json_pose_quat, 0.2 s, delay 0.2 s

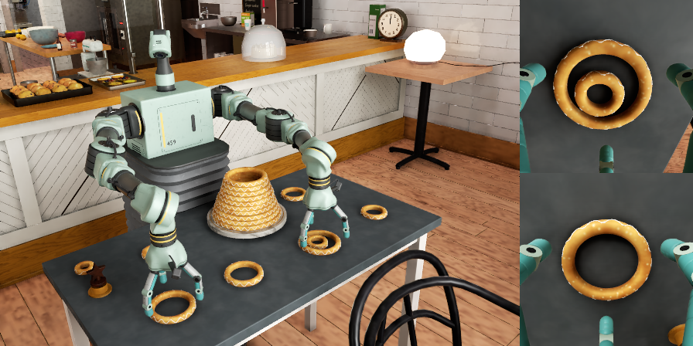R 655 -366 44, 0 0 -100, -68 -73 0, 123, tips 0 -70 147, 60 34 147, -61 35 146. L 684 111 44, 3 2 -100, 80 60 3, 134, tips 0 75 146, 65 -38 147, -65 -37 147. Base. Camera 1534 -763 759, -73 56 -40, 62 78 -3
{"right": {"position": [0.655, -0.366, 0.044], "rotation": [0.000, 0.930, -0.367, -0.001], "gripper": 0.123, "thumb": [0.000, -0.070, 0.147], "index": [0.060, 0.034, 0.147], "middle": [-0.061, 0.035, 0.146]}, "left": {"position": [0.684, 0.111, 0.044], "rotation": [0.007, 0.445, 0.895, 0.016], "gripper": 0.134, "thumb": [0.000, 0.075, 0.146], "index": [0.065, -0.038, 0.147], "middle": [-0.065, -0.037, 0.147]}, "base": [0.000, 0.000, 0.000]}

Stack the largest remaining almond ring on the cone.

{"right": {"position": [0.654, -0.366, 0.044], "rotation": [0.001, 0.930, -0.368, -0.001], "gripper": 0.124, "index": [0.060, 0.035, 0.147], "middle": [-0.061, 0.036, 0.147]}, "left": {"position": [0.683, 0.113, 0.028], "gripper": 0.133, "thumb": [0.000, 0.073, 0.146], "index": [0.065, -0.037, 0.147], "middle": [-0.065, -0.038, 0.147]}}
